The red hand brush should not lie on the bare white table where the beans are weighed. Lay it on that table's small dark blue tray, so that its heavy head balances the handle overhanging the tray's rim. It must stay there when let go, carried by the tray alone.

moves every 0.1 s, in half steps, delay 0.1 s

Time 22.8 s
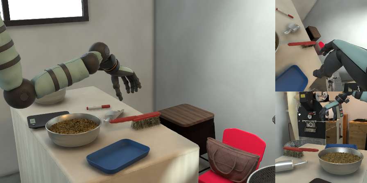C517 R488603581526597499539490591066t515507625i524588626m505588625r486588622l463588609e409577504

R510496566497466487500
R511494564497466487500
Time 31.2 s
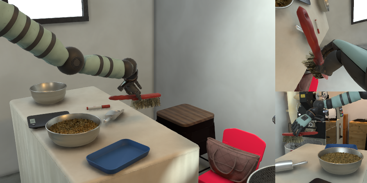C517 R499622631550582527448503585030t515524624i522569626m505569626r488561621l468564609e442556537

Re501474504
hold
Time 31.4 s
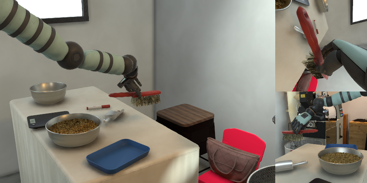C517 R499620631550582527448503585030t515524624i522569626m505569626r488561621l468564609e442552537

hold
hold
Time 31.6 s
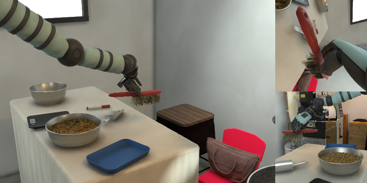C517 R499620631550582527448504585030t515524624i522569626m505569626r488561621l468564609e442552537

R501496502
R499498498t504532488i498479493m500488495
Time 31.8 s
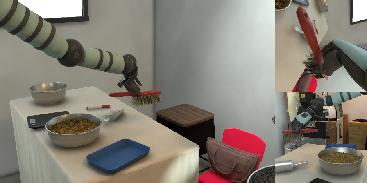C517 R499620631550582527448503585030t515524624i522569626m505569626r488561621l468564609e442552537

R494500482t505534487i498478493m500487495
R486506458t505535487
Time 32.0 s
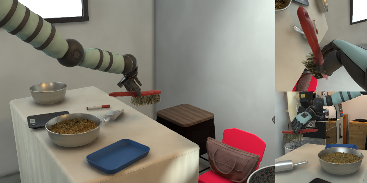C517 R499620631550582528448503585030t515524624i522569626m505569626r488561621l468564609e441554535

R477512434502500499500
R475512421
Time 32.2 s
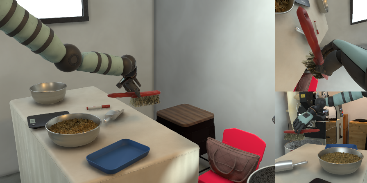C517 R497621625550582527448503585030t515524624i522569626m505569626r488561621l468564609e437562529

R473512412502500499500i498477492
R472512411
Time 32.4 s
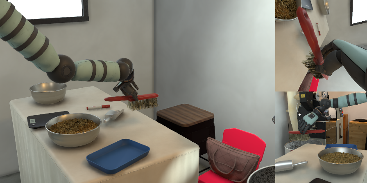C517 R493622616551582528448503585030t515525624i522569626m505569626r488561621l468564609e431569521

R468512409502498499500
R469514408
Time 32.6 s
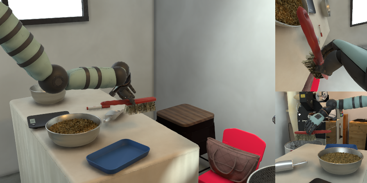C517 R490624606551581528448503585030t515524624i522569626m505569626r488561621l468564609e426575514

R472514408502500499500
R471514409503500498500
